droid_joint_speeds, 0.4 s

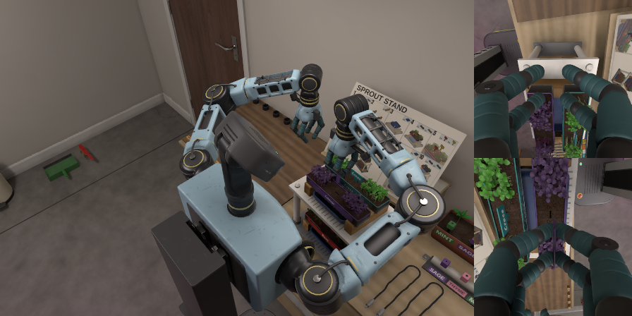R joints 104 13 -81 87 106 -104 -99, 423 10 422, -5 0 -100, -100 8 5, 0, tips 18 -4 131, 19 7 131, -19 7 130, -19 -5 130. L joints 101 46 -81 96 101 -107 -135, 475 200 408, -3 0 -100, 99 -13 -3, 18, tips 19 17 131, 19 -17 131, -19 -17 131, -19 16 131. Torso joints 768. Base. Camera -228 -461 1254, 38 61 -70, 79 -61 -10

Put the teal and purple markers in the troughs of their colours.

[-0.05, 0.02, -0.03, 0.06, -0.04, 0.05, 0.01, 1.00, 0.000, 0.000, 0.000, 0.000, 0.000, 0.000, 0.000, 0.000, 0.000, 0.000, 0.000, 0.000, 0.00, 0.00, 0.00, 0.00, 0.00, 0.00, 0.00, 0.84, 0.000, 0.000, 0.000, 0.000, 0.000, 0.000, 0.000, 0.000, 0.000, 0.000, 0.000, 0.000, 0.000, 0.000, 0.000, 0.000]
